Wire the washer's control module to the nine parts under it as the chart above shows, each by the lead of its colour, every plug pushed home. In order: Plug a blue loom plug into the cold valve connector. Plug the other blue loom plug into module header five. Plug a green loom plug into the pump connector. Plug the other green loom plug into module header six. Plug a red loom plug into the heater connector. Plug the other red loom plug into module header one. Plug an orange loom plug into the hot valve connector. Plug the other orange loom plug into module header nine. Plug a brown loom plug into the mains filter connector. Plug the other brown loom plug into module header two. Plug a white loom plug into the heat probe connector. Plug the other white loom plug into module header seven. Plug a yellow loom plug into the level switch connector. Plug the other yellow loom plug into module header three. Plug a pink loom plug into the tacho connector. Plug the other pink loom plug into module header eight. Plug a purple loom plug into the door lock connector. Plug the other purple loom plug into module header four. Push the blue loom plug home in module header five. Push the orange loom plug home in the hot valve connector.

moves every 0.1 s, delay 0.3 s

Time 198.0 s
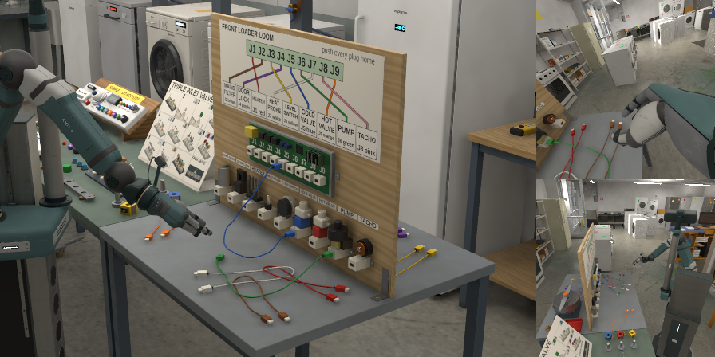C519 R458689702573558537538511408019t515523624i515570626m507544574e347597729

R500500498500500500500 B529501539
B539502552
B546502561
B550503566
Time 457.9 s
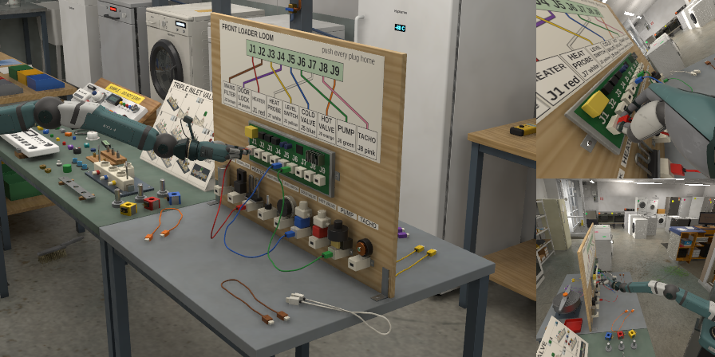C519 R479682839582515555555504417000t514540622i515565626m507545563e336652840

R504503508
R506503509
R507503510500499500500
R508503511
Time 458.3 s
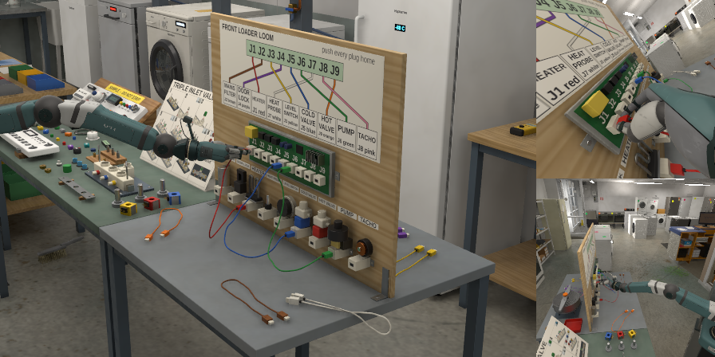C519 R479682839582515555555504417000t514540622i515566626m507545563e335651840

hold
hold
R508503510499499501500
hold
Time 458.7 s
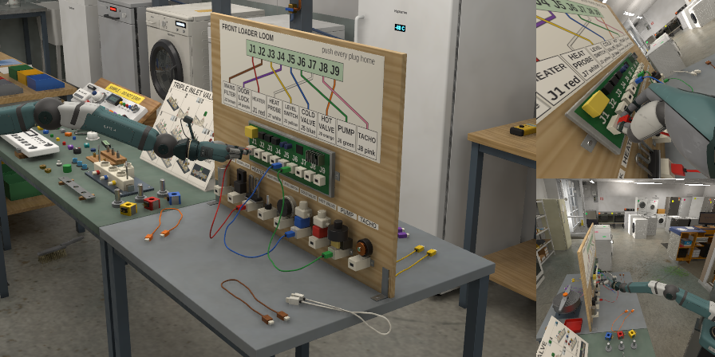C519 R479682840582515555555504417000t514540622i515565626m507545563e336653840

R507503509
R505503507
R502503505
hold
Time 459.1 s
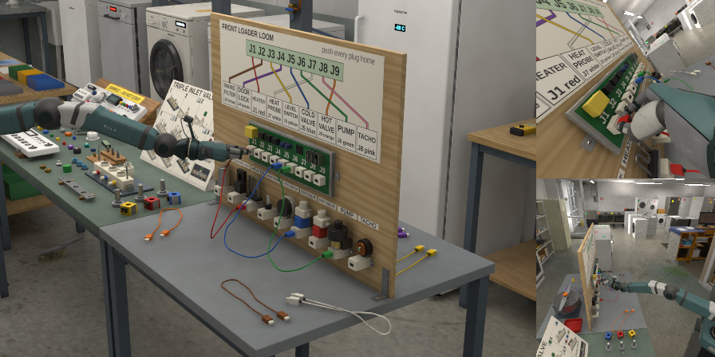C519 R479682840582515555555504417000t513540622i515566626m507545563e336653840

R503503507500499500500
R505503508
R506503509
R507503510
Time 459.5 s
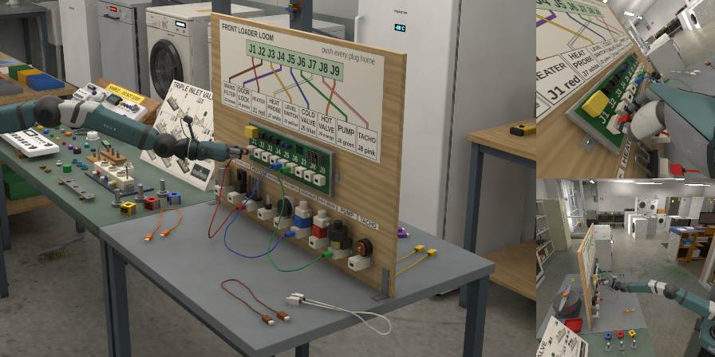C519 R479682840582515555555504417000t514541622i515566626m507545563e335651840

R508503510
hold
hold
R505503507
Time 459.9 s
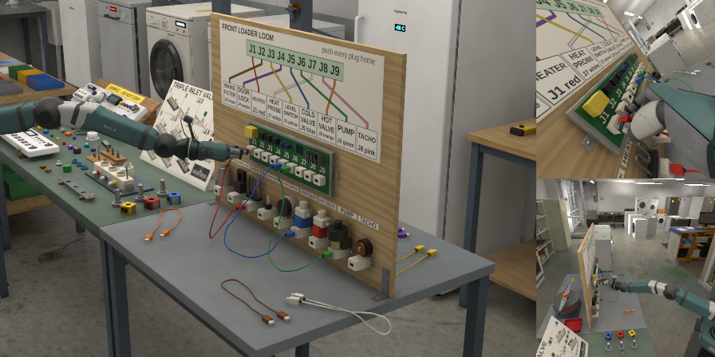C519 R479682840582515555555504417000t513541622i515566626m507545563e336653840

R502503506
R502503506
R503503507
R506503508
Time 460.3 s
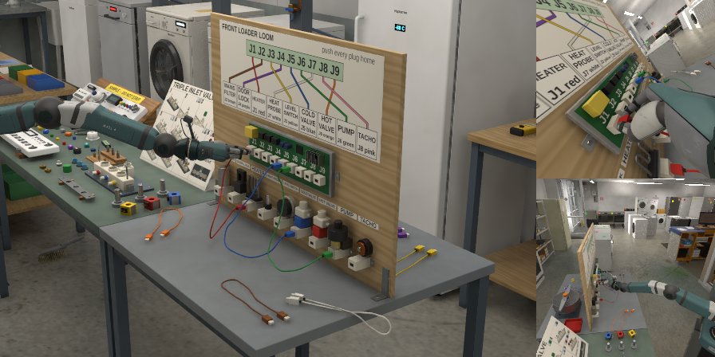C519 R479682840582515555555504417000t514541622i515566626m507545563e336652840

R508503510
R509503511
R510503512
R511503512
